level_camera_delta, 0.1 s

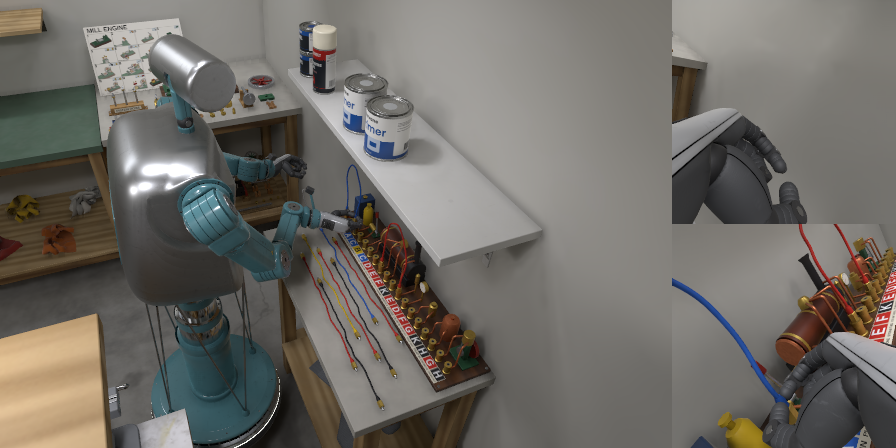R 103 1051 1273, 73 24 64, 65 6 -76, 0, tips 18 36 106, 19 56 108, 7 45 63. L -72 1014 1471, 90 43 -5, -5 0 -100, 5, tips 17 -33 106, 18 -61 107, 7 -43 74. Base. Camera 1131, 2 65 76, 100 -3 0

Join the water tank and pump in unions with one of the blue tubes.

R502505498490500493500t500503499i501496498m500500499 L500500500500500500501t500500500i500500500m500500500 B500500500
